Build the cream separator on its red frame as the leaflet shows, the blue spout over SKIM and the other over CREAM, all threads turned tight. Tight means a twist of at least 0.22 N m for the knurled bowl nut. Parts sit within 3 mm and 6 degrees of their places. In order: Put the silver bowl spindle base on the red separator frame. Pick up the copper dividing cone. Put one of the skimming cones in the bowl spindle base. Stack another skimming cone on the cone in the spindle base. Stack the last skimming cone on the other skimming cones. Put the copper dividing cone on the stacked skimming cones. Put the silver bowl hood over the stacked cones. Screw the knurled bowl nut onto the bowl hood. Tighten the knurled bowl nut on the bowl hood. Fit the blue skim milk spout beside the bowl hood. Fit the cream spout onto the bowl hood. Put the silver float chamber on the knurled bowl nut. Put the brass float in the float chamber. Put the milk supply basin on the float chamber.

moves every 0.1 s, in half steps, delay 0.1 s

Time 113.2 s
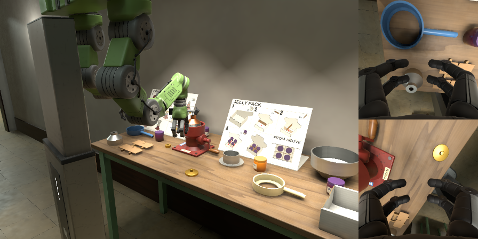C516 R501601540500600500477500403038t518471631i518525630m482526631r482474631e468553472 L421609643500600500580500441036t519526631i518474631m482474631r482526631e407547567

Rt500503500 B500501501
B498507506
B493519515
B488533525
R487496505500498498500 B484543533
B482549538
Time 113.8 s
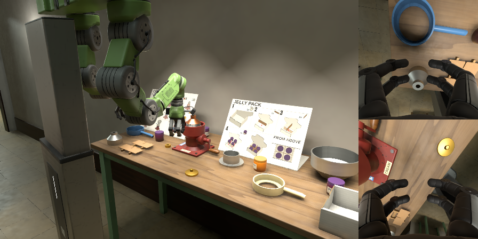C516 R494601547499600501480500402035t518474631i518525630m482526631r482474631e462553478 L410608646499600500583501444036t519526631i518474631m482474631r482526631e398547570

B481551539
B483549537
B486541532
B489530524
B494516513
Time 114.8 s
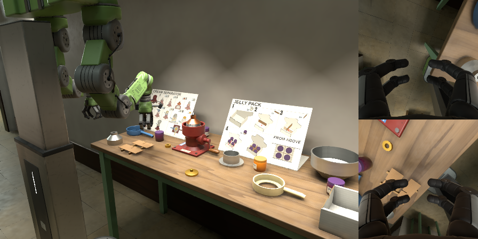C516 R457601573499600501497501400035t518474631i518525630m482526631r482474631e437553500 L358608658500600500590500457036t519526631i518474631m482474631r482526631e359547581

hold
hold
hold
hold
hold
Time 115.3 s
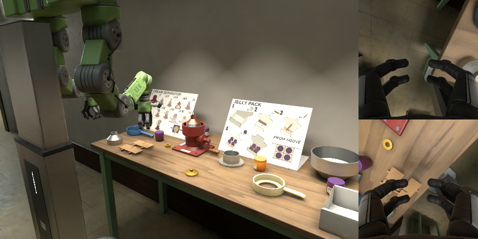C516 R455601574500600500497500400035t518474631i518525630m482526631r482474631e437553500 L356609658500600499590499457036t519526631i518474631m482474631r482526631e359547581

R482502514
R460504532500498500500
R438508552500494500500
R423510564500492500500
R416512572500490500500
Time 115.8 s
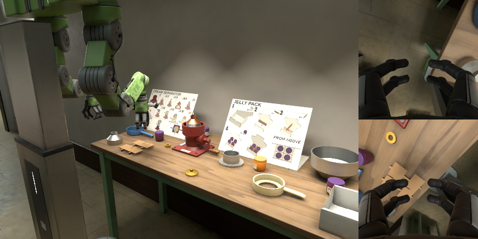C516 R451602578500600500498500400035t518474631i518525630m482526631r482474631e437553505 L357609658500600500590500457036t519526631i518474631m482474631r482526631e359547581

R414512575502488500500
R412512575502488500500
R412512573502488500500
R412512573502488502500
R412512573502486502500
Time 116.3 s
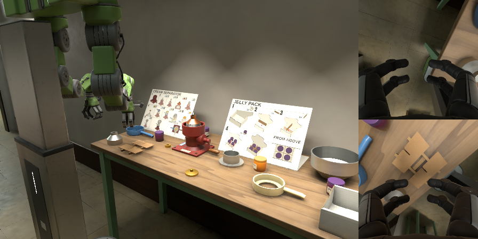C516 R426606600501600499509499400035t518474631i518525630m482526631r482474631e432551523 L357609658500600500590500457036t519526631i518474631m482474631r482526631e359547581

R412510573502488500500
R416510570502490500500
R429508559
R445506545
R465502527
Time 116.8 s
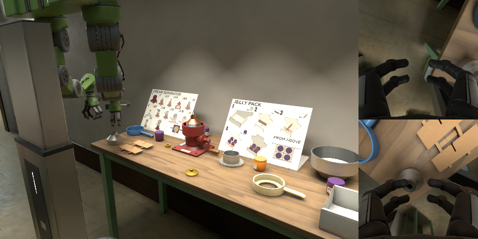C516 R405609617501600499518499402035t518474631i518525630m482525631r482474631e422543544 L357609658500600500590500457036t519526631i518474631m482474631r482526631e359547581

R483500512
hold
hold
R500498498
hold
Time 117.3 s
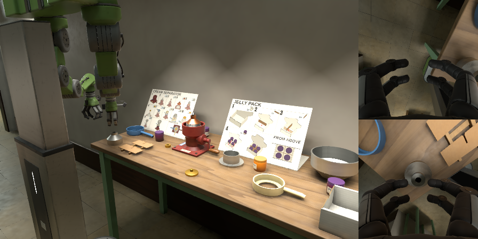C516 R399610622500600500518499402035t518474631i518525630m482525631r482474631e419540548 L357609658500600500590500457036t519526631i518474631m482474631r482526631e359547581

hold
hold
hold
R500514496
R500530496
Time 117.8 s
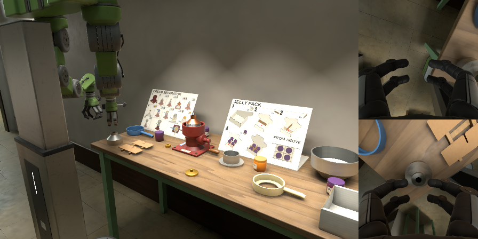C516 R399610622500600500518500402035t518474631i518525630m482525631r482474631e419540548 L357609658500600500590500457036t519526631i518474631m482474631r482526631e359547581

R498546496
R498548496
R500542496
R500530496
R500518498
